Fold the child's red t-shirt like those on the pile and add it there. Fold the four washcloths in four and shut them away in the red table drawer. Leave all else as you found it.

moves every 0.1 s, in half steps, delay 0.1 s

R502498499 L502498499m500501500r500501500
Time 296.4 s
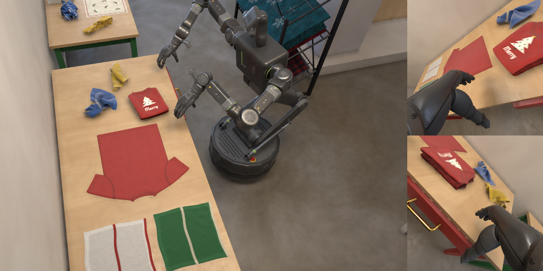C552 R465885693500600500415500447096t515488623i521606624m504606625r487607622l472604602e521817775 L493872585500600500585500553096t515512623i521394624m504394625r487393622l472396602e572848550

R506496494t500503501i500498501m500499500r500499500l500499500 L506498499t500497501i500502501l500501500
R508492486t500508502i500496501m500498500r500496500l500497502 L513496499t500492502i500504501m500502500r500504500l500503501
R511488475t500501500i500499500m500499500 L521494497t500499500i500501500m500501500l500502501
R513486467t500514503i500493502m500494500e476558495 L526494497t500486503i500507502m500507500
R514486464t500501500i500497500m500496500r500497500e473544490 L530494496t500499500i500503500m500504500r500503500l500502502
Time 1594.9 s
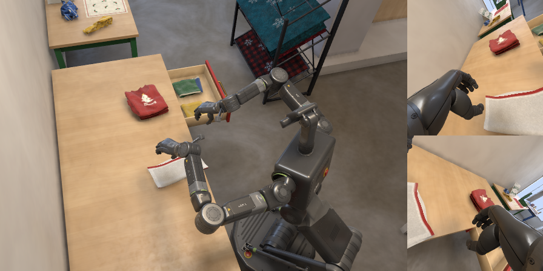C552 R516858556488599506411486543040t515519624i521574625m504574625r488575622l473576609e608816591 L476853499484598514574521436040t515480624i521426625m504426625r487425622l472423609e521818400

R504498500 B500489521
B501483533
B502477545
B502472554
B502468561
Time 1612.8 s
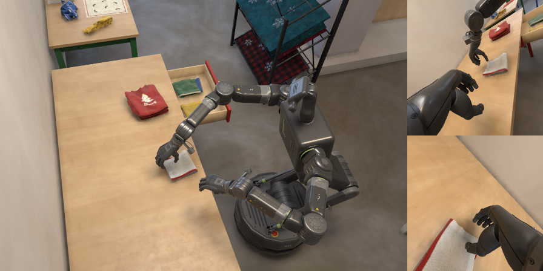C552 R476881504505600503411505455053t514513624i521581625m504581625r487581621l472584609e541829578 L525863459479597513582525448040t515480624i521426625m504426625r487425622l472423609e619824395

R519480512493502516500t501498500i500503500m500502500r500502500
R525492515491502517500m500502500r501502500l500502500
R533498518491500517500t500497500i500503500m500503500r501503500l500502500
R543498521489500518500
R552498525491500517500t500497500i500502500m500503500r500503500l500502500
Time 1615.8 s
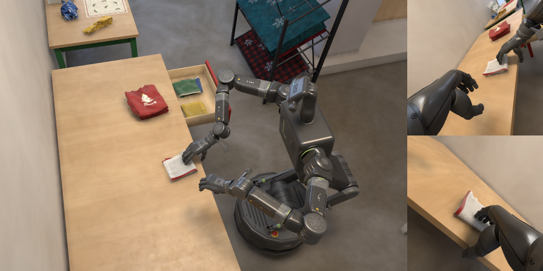C552 R507899520474596488414471459085t515498625i521598626m504599625r488595622l473594607e548840614 L525863459479597513582525448040t515480624i521426625m504426625r487425622l472423609e619824395

R513502506492500514500t500503500i500493500m500492500r500495500l500497501
R514502508494500513500t500502499i500492499m500495500r500495500
R516500507495500515500t500505500i500495500m500493500r500495500l500495502
R516500507495500515500t500504500i500495500r500495500l500495501
R517500506492500514500t500506500i500494500m500493500r500495500l500493501
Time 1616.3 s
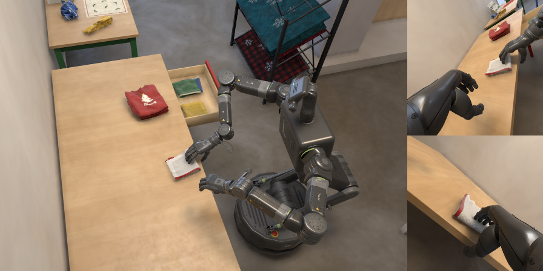C552 R510900521464592483417460460071t515504625i521590625m504591625r488589622l473590609e549844616 L525863459479597513582525448040t515480624i521426625m504426625r487425622l472423609e619824395

R517502506492500514500t500509500r500495500
R517502506492500514500t500505500i500495500m500493500r500495500l500496500
R516500507494500513500t500503500i500494500r500495500l500496500
R516500507494500513500t500503500m500495500r500495500l500496500
R513500506491500517500i500495500m500495500r500495500l499496500e508520507
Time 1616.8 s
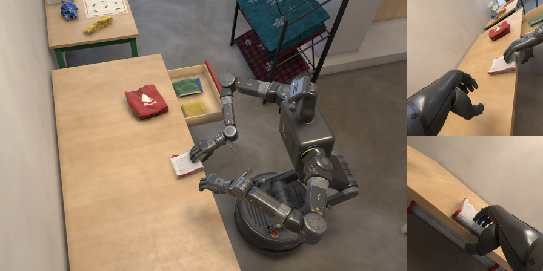C552 R513900522453586478423448463056t515511625i521582625m504582625r488581622l473581609e551850619 L525863459479597513582525448040t515480624i521426625m504426625r487425622l472423609e618824395

R515502505491500519500t500504500i500495500m500495500r500495500e507524505
R509500504494500513500t500504500i500495500m500495500l500498500
Rt500504500m500496500
R501498502i500499500m500499500r500496500l500496500
Rt501510498i500495499m500497499r500495500l500495500
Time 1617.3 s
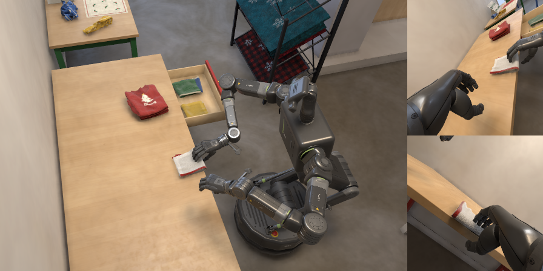C552 R515900523445579474428439466044t515517625i521576625m504576625r488575622l473577609e553854620 L525863459479597513582525448040t515480624i521426625m504426625r487425622l472423609e618824395

Rt500503500i500499500m500499500r500498500l500498500
Rt500499500r500503500l500503500
hold
Rt500498500m500499500r500502500
hold
R501498502499500503500t500502500i500498500m500497500r500498500l500498500
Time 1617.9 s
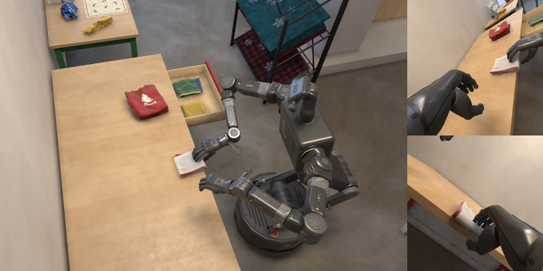C552 R515900523445579474428439466042t515519624i521575625m504576625r488576622l473578609e553854620 L525863459479597513582525448040t515480624i521426625m504426625r487425622l472423609e618824395

R506500503496500509500t500506500m500498500r500494500l500494500
R510502506491500517500t500502500m500498500r500498500l500499500
R513502506489500520500t500502500i500498500r500495500l500495500
R513502506490500522500t500507498i500495499m500496499r500496500l500496500
R512502505490500522500t500502500i500496500m500495500r500498500l500497500
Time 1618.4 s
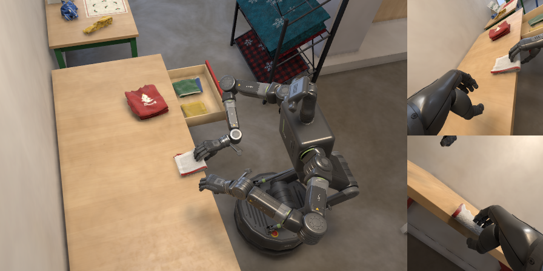C552 R516900523438573470434431469037t515522624i521574625m504574626r488572622l472574609e555858621 L525863459479597513582525448040t515480624i521426625m504426625r487425622l472423609e618824395

R510502506490500522500t500504500i500498500m500498500r500498500l500498500e510524497
R509502504490500522500t500498501m500498500
R507502505490500522500t500502500i500496500m500495499r500497500l500497500
R506502503493500516500t500502500m500495500
R504498502494500510500t500504500i500495500m500495500r500497500l500497500
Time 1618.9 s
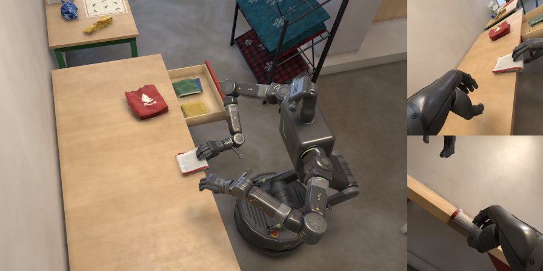C552 R518901524426557465448418475029t515526624i521570625m504570625r488568622l472569609e557865621 L525863459479597513582525448040t515480624i521426625m504426625r487425622l472423609e618824395

R503496501t500501500i500499500m500499500r500496500l500496500
R503494501498500504500t500507498i500495499m500498499r500495500l500496500
R503494501496500505500t501515496i500491498m500495498l500496500
R503494501497500506500t502520494i500489497m500494498
R501494502499500505500i500491497r500498500
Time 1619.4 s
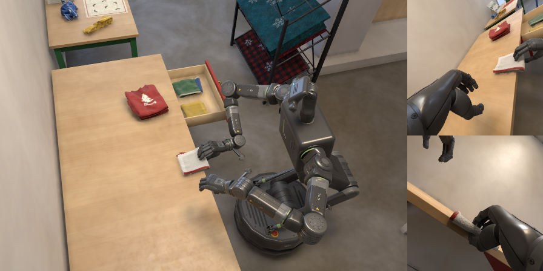C552 R518900524423551463454414478010t516538622i521562625m504564624r488562622l472563609e558867621 L525863459479597513582525448040t515480624i521426625m504426625r487425622l472423609e618824395

R503494501499500505500i500492497m500496499r500497500l500498500
R504496502t501509497i500491498m501496499
R504496502l500498500
Rt501509497m500495499r500498500
R504496502t500510496i499490497r500498500l500498500
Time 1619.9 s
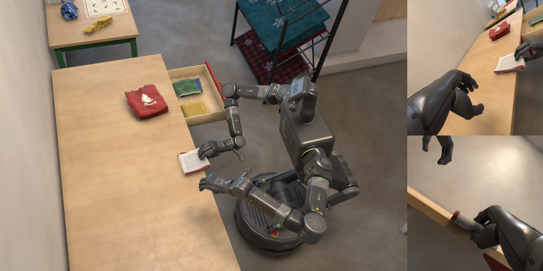C552 R518899524421549462456413479005t517542621i521561625m505562624r488559622l472561610e558867621 L525863459479597513582525448040t515480624i521426625m504426625r487425622l472423609e618824395

Rt500511496m500495499r500498500
Ri499490497r500498499l500498500
Rt501512496i500489497m500495499
Rm500495498r500498500l500498500
Rm500494498r500498500
Rt501513495i499488496r500497500
Rl500499500
hold
Rt501514495m501494498
R500492500499500498500
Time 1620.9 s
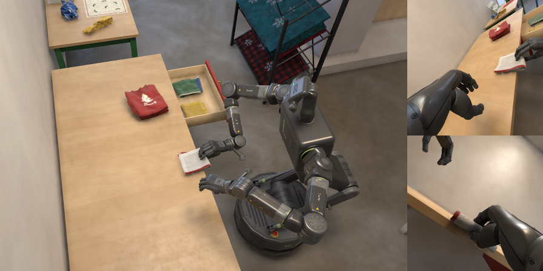C552 R519899524421549462456413479004t517541622i521561626m504560625r488556622l472557610e558867621 L525863459479597513582525448040t515480624i521426625m504426625r487425622l472423609e618824395

R498484501501500497500l500499500
R495470499503500494500t501514494i499487495m500493497r500498499e490474503
R492456498504500491500e487464505
R489448497505500488500e487460505
R489446497506500487500i500487496e489460509
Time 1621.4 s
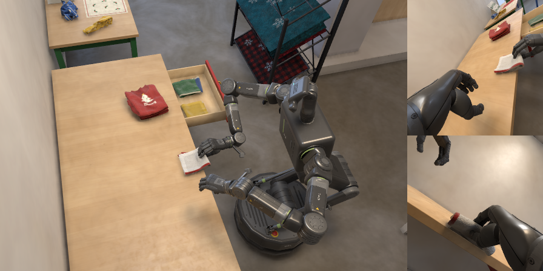C552 R517893524424553463452415477003t516542622i520561626m504559625r487554622l472556610e557863621 L525863459479597513582525448040t515480624i521426625m504426625r487425622l472423609e618824395

R487446498506500487500e490458506
R487446498506500487500e490456506
R486448499506500487500t501515494r500499500l500499500e491454505
R483448503506500487500e494452506
R482448506506500487500
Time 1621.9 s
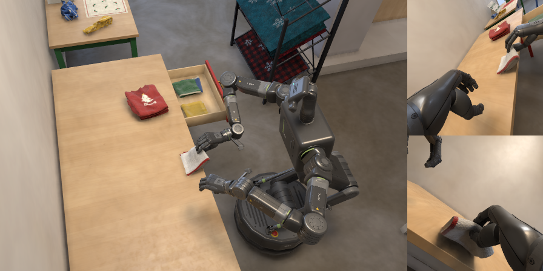C552 R513880523431565467442424472003t517541622i521560626m504559625r487554622l472555610e554850624 L525863459479597513582525448040t515480624i521426625m504426625r487425622l472423609e619824395

R482450508507500484500i499487495r500499500
R480450509507500484500
R478448510508500486500
R479454512506500487500
R483462510506500490500e502458508
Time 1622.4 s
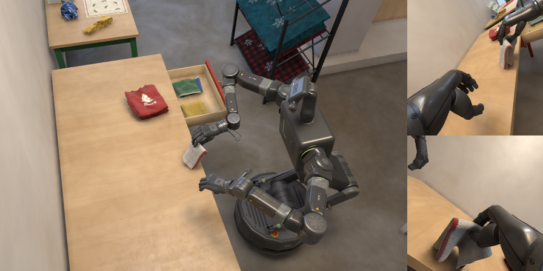C552 R508868526440574471433433468003t517541623i521560626m504559625r487554622l473555610e554839627 L525863459479597513582525448040t515480624i521426625m504426625r487425622l472423609e618824395

R489476509503500494500e502470503
R496488505
hold
hold
hold
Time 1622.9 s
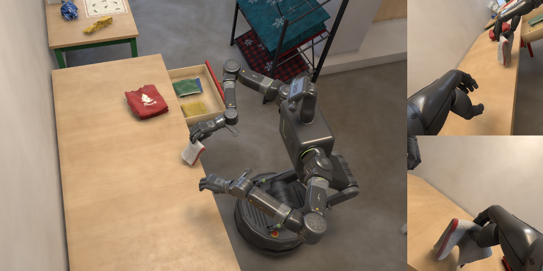C552 R507866527442577472431436467003t517541623i521560626m504559625r487554622l473555610e555835627 L525863459479597513582525448040t515480624i521426625m504426625r487425622l472423609e618824395

hold
hold
hold
B499494498
B497483494
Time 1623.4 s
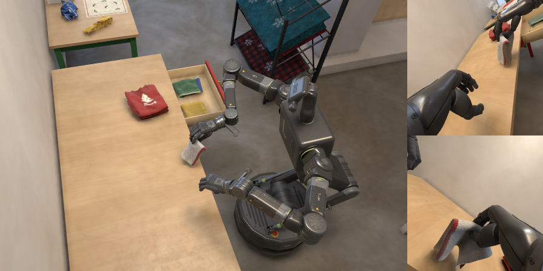C552 R507866527442577472431436467003t517541623i521560626m504559625r487554622l473555610e555835627 L525863459479597513582525448040t515480624i521426625m504426625r487425622l472423609e618824395

B495470490
B493459487
B491449484
B490442482
B489438480
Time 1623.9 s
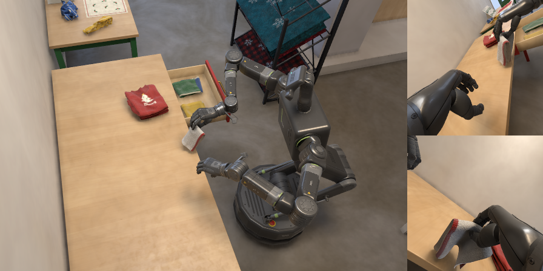C552 R507866558441577475429436471003t517541623i521560626m504559625r487554622l473555610e560835656 L522863489480597514579525444040t515480624i521426625m504426625r487425622l472423609e611824420

B488435479
B488435479
B489438480
B490444481
B491451483
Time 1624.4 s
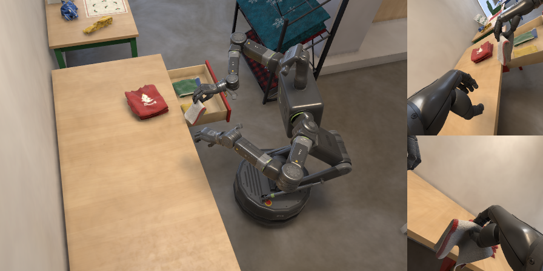C552 R510866602439576480427436476003t516541623i521560626m504559625r487554622l473555610e570835696 L519863533481597515575524438040t515480624i521426625m504426625r487425622l472423609e604824457

B493459487
B495469490
B497482494
hold
hold
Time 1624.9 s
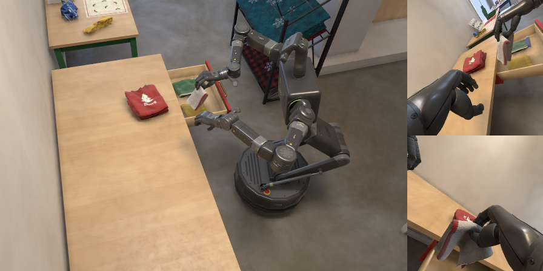C552 R512866621438576481427436479003t516541623i521560626m504559625r487554622l473555610e575835712 L519863552482597516573524436040t515480624i521426625m504426625r487425622l472423609e601824472

hold
hold
hold
hold
hold
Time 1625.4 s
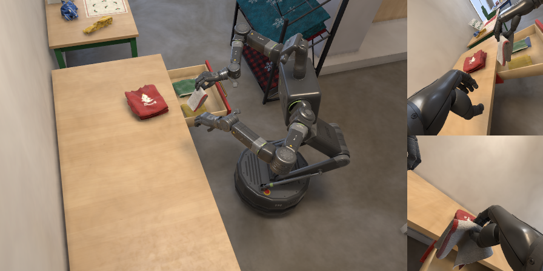C552 R512866620438577482427436478003t516541623i521560626m504559625r487554622l473555610e575835712 L519863551482597516573525436040t515480624i521426625m504426625r487425622l472423609e601824472

hold
hold
hold
hold
hold
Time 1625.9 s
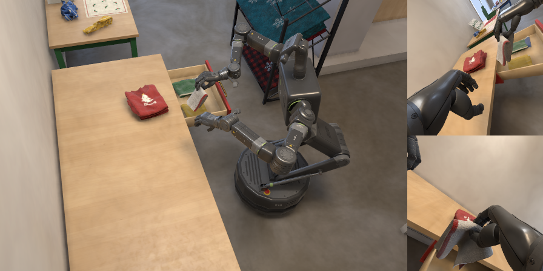C552 R512866620438577482427436478003t516541623i521560626m504559625r487554622l473555610e575835712 L519863550482597516573525436040t515480624i521426625m504426625r487425622l472423609e601824472

hold
hold
hold
hold
hold
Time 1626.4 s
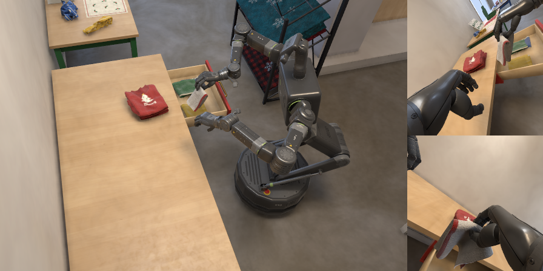C552 R512866620438577482427436478003t516541623i521560626m504559625r487554622l473555610e575835712 L519863550482597516573525436040t515480624i521426625m504426625r487425622l472423609e601824472

hold
hold
hold
hold
hold
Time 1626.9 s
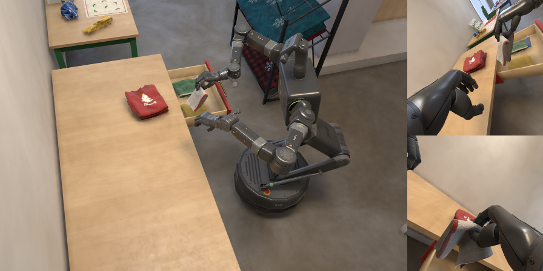C552 R512866620438577482427436478003t516541623i521560626m504559625r487554622l473555610e575835712 L519863550482597516573525436040t515480624i521426625m504426625r487425622l472423609e601824472

hold
hold
R504506514501500495500
R504514527504498486500
R506524545507498477500
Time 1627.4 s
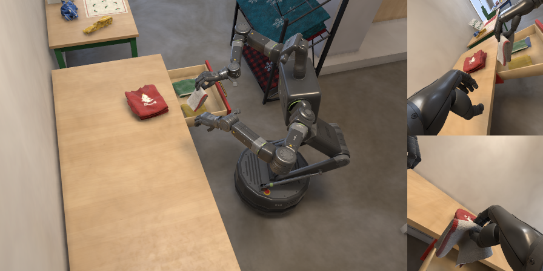C552 R513868622442579483424439477003t516541623i521560626m504559625r487554622l473555610e577834714 L519863550482597516573525436040t515480624i521426625m504426625r487425622l472423609e601824472

R507532556509498472500
R511538558510498469500
R513538555510496469500e532476523
R516538546510496466500
R519536540511498468500
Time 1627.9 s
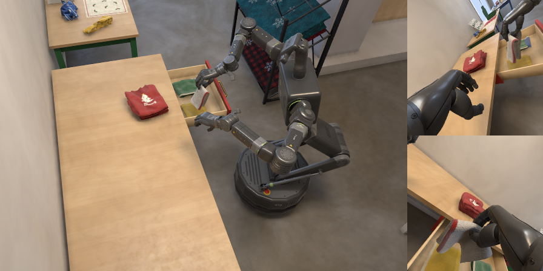C552 R515876634461591488413459472003t516541623i521560625m504558625r487554622l473555610e584831720 L519863551482597516573525436040t515480624i521426625m504426625r487425622l472423609e601824472

R526538529510498469500
R530536524509498472500
R537538520508496474500
R542538520508496479500
R542538520508496479500
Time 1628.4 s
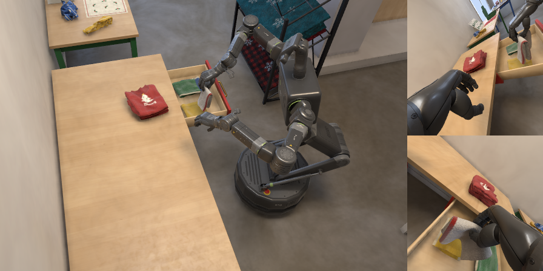C552 R523886641485599494407484467003t517540623i521559625m504558625r487553622l473555610e587828722 L519863550482597516573525436040t515480624i521426625m504426625r487425622l472423609e601824472

R538536517508498479500
R525532511508498479500
R513530506508498482500
R495524499506498483500e475490480
R483520494505500485500
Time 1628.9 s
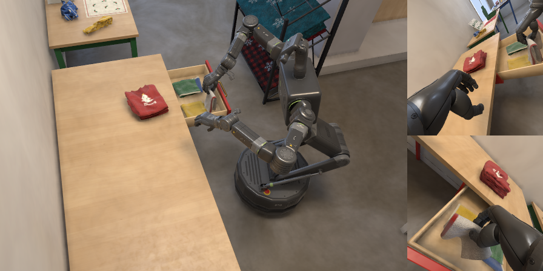C552 R530895644502600501406502465003t517540623i521559625m504558625r487553622l473555610e587828722 L519863551482597516573525436040t515480624i521426625m504426625r487425622l472423609e601824472

R471516487505500488500
R467518487505500488500
R464516486505500488500
R465516488505500488500
R468518489506500490500
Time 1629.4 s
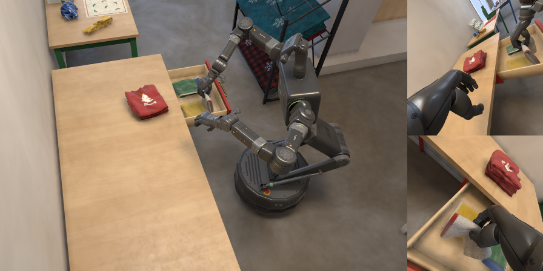C552 R522900642513599505407514465003t517540623i521559625m504558625r487553622l473555610e579827715 L519863551482597516573525436040t515480624i521426625m504426625r487425622l472423609e601824472

R471520489504498491500
R473520490504498491500
R473518490504500491500
R476518491504500491500
R476520491502498492500e476504467
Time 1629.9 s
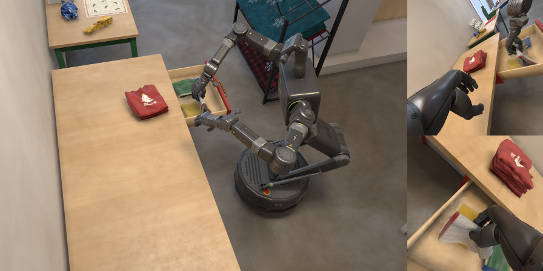C552 R515905639522597509409524465003t517540623i521559625m504558625r487553622l473555610e571829707 L519863550482597516573525436040t515480624i521426625m504426625r487425622l472423609e601824472

R477520493504498491500
R477520493504498491500
R479522492504500491500
R480522493504500491500
R481522495506498490500
